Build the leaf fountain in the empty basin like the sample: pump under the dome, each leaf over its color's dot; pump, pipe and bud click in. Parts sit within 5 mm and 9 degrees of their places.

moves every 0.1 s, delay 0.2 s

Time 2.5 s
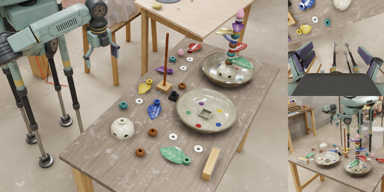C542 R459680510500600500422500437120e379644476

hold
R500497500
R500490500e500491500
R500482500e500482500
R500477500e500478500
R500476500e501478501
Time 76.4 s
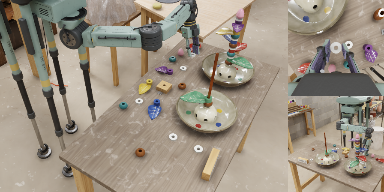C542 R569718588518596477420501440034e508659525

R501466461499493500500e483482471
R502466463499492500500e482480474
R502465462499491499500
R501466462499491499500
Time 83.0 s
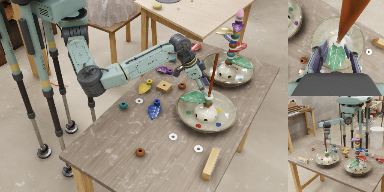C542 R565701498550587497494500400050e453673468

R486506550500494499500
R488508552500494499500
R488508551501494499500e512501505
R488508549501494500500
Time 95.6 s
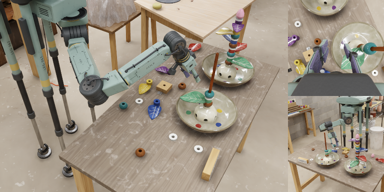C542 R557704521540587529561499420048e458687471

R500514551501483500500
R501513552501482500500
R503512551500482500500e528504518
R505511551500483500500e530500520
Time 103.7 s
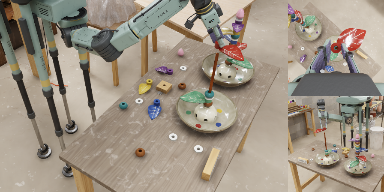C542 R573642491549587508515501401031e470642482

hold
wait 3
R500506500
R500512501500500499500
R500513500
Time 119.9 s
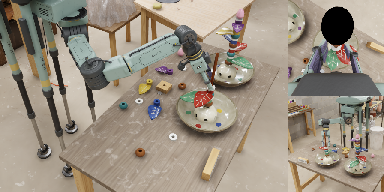C542 R569691492549587497495500400050e456665470

R465502495500501496500e463509489
R463513494500501497460e457515489
R464517495500502497460e460518492
R468516497500502497460
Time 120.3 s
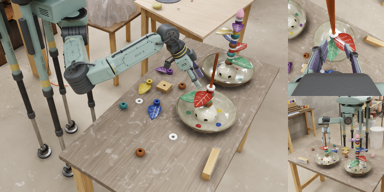C542 R554690490555583495493499400050e440669465

R475513498500501498500
R483509499500501499500
R490505500501501500460
R496502500501500500460
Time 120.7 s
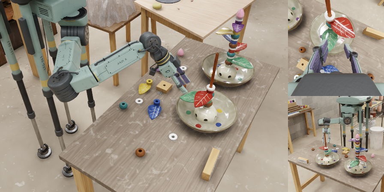C542 R543696489559581494490499400043e427676463

R499501500500500500465
hold
hold
hold
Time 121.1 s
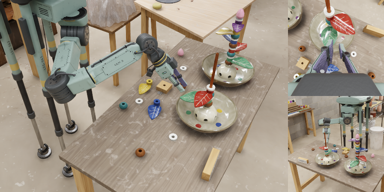C542 R542696489559581494490500401008e426677463

hold
hold
R508503500
R516507501
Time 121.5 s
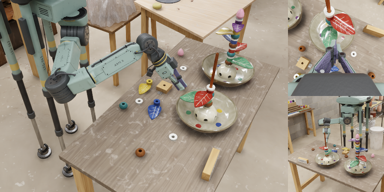C542 R542696489559581494490500401000e426677463

R520510502e516499501
R520509502
R515507501
R512505501500499500500
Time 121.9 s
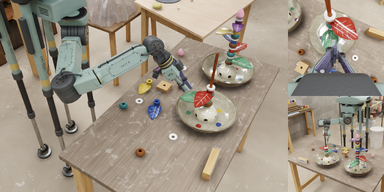C542 R550700490558581494490500401000e433677464

R507503500500498500500
R502501499500498500500
R500500498500498500500
R500499498500498500500
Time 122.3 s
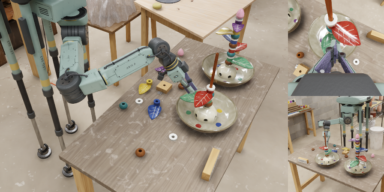C542 R553701490558581495492500400000e435678464

R500500497500498500500
R500500497500497500500
R500500498500497500500
R500500499500497500500
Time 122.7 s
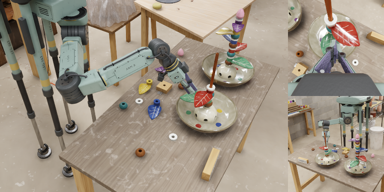C542 R553701489558581498496500400000e435678464

R500500498
R500500498500498500500
R501500498500497500500
R501500498500497500500
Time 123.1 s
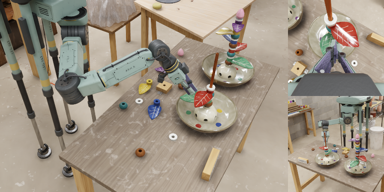C542 R553701488558581500500500400000e434679464

R500499499500497500500
R500499499
R501500498500498499500
R501501498500497500500
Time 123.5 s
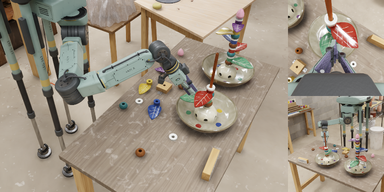C542 R553701487558581502504500400000e434679464

R500500498500497500500
R500500498500498500500
R501500498500498500500
R501500498500497500500
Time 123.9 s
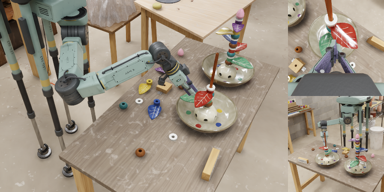C542 R553701486559581504508500400000e434680464

R501501499500497500500
R500501499500498500500
R501500498500498500500
R501500498500497500500
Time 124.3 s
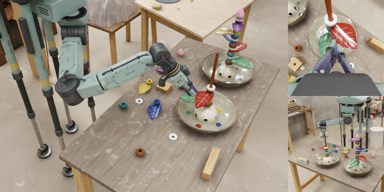C542 R554701486558581507511500401000e434681464

hold
hold
hold
hold
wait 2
